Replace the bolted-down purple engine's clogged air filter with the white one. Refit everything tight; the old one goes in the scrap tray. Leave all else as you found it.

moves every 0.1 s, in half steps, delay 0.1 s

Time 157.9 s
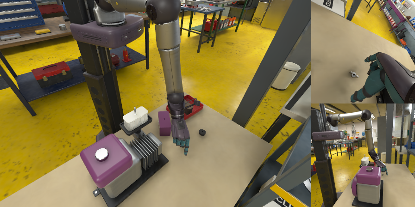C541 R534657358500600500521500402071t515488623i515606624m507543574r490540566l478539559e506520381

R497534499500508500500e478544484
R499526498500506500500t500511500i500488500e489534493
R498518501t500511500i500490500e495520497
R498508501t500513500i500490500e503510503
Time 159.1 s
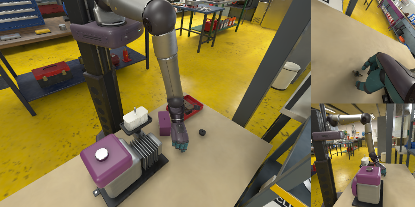C541 R534663358500600500517500401019t515523625i515570626m507543574r490540566l478539559e503526380

Rt500506500i501493500
Rt500506500i501493500
Rt500506500i501493500
Rt500505500i501493500
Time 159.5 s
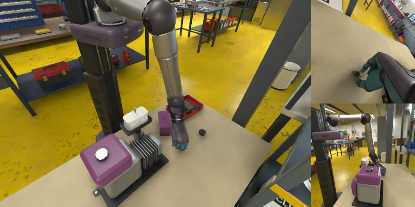C541 R534663358500600500517500401008t515529625i516562626m507543574r490540566l478539559e503526380

Rt500506500i501493500
Rt500506499i501493499
Rt500506499i501493499
Rt500506499
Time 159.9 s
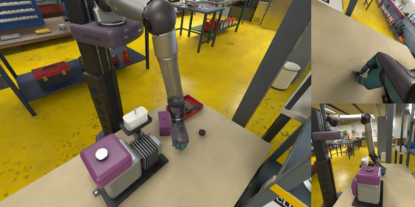C541 R534663358500600500517500401000t515536625i517554626m507543574r490540566l478539559e503526380

Rt500501500i500499500
Rt500505499i500495498m500501499r500500499l500500499
Rt501508497i501491496m500500497r500500497l501500497
hold
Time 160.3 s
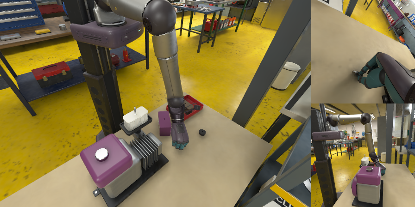C541 R534663358500600500517500401000t515537625i516553626m507543573r490540565l478539559e503526380

Rt501509497i502491497m500500497r500500497l501501497
Rm500500497r500500497l501501497
Rt501506498i501494498m500500497
Rt500504499i500495499m500500497r500500497l500501498
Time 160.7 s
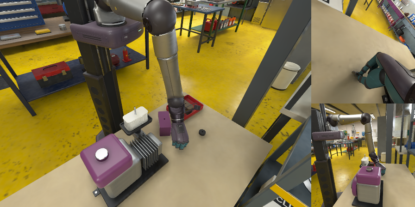C541 R534663358500600500517500401000t515538624i517552626m507543570r490540561l479540555e503526380

Rr500501499
hold
Rt501505499l500500501
hold
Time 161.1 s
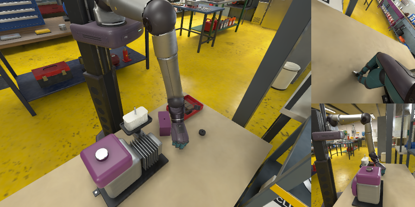C541 R534663358500600500517500401000t515537624i516552626m507543567r490541560l479540554e503526380

hold
hold
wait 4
R499498503
R499490503
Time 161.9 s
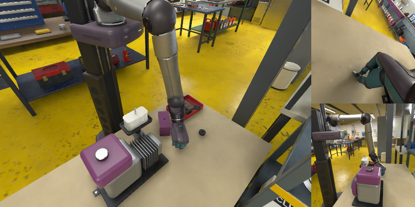C541 R534663358500600500517500401000t515537625i517552626m507543567r490541560l479540555e503526380

R498478501
R498460501500502500500
R498446501500506500500
R496422499500516500500
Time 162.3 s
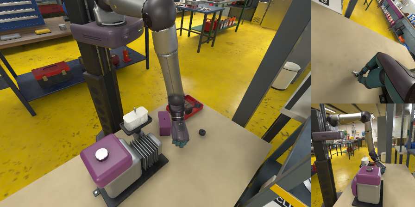C541 R534657358500600500516500401000t515537625i517552626m507543567r490541560l479540555e503521379

R492400501500526500500
R485386500500536500500
R480382502500540500500t502507498m500500501
R473390502500544500500t502508498i501494498m500501500
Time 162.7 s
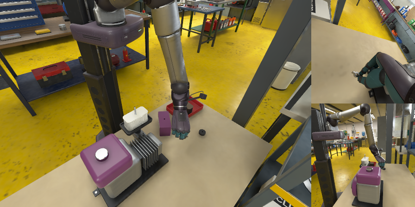C541 R532639358501600500497500400000t515537625i517552626m507543567r490541560l479540555e501504380

R470400503501544502500t502509497m500501499r499501499l500500499
R466410505501546502500i501492497m500501498r499501498l500501498
R466418505501546502500t501510497m500500497
R463424503500546500500t501509497i502491496m500500497r500501498l500501498
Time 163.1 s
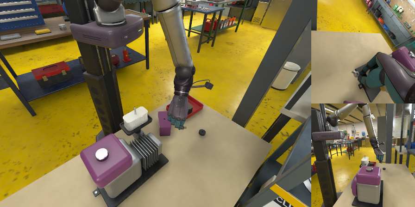C541 R527622358500600499470500405000t515538624i516552626m507545566r490542558l478541553e498489382

R461430502502546499500r500501498e466450505
R457434503502546499500r500501498e461454502
R455436504501546502500e461458502
R453438504501546502500
